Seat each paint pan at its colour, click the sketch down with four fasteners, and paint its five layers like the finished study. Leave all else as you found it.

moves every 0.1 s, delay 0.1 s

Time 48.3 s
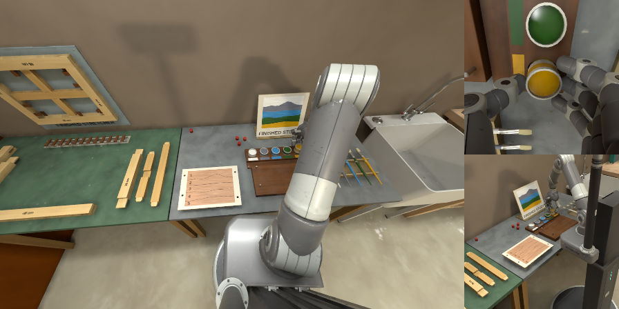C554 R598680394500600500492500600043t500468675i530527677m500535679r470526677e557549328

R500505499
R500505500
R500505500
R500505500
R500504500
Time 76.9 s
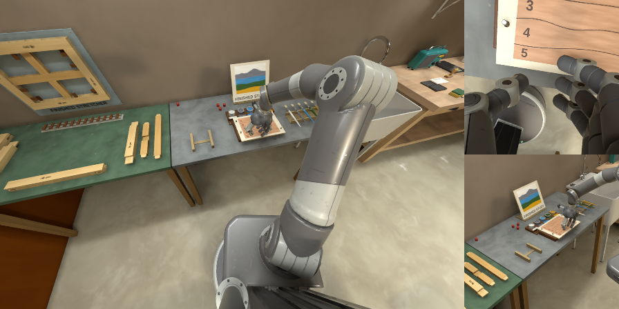C554 R534668414493598516593501536036t500470675i530528678m500529678r470529678e558545323

R481500497497466494500
R480499497498465494500
R480500497497466494500
R480499497497466494500
R480499497499465496500e500506507
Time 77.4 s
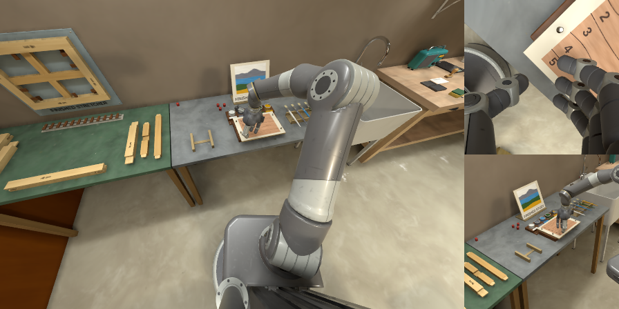C554 R522668412497600506546496589036t500470675i530528678m500529678r470529678e556549328

R480499497500465498500
R482500497501466500500
R481500497501465500500
R481500497501465500500
R481499497501465500500
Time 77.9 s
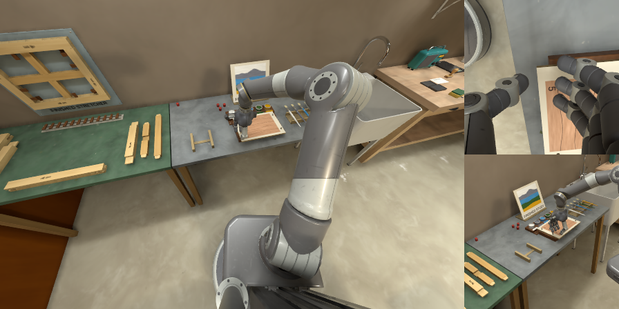C554 R511668410497600505480494598036t500470675i530528678m500529678r470529678e556552330

R481499497501465500500e504507505
R480499497501466500500e504508506
R482500497501467499500e502507506
R483500497501470499500
R487500498501478500500
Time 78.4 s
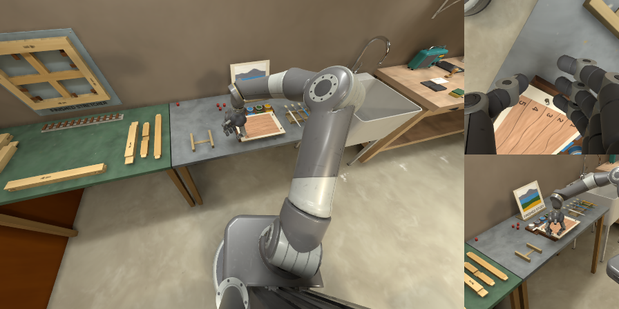C554 R501667409494600504425493565036t500470675i530528678m500529678r470529678e558555333

R492499499501486500500
R497499499500494500500
hold
hold
B500500501
B505500503
